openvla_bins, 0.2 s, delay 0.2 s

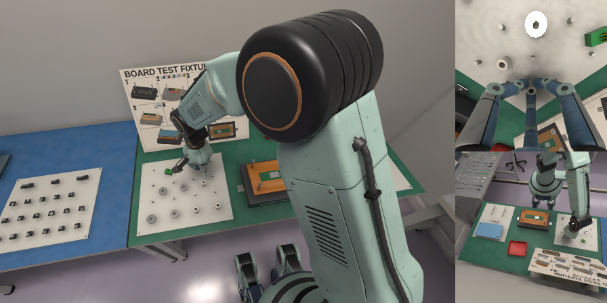R -93 57 702, 1 57 82, -42 -75 52, 10, tips 0 -12 146, 11 6 146, -12 7 145. Base. Head -10 56. Camera 643, 0 -56 -83

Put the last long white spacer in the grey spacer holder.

128 128 129 128 128 128 0 128 128 128 128 128 128 129 128 127 128 128 128 128 128
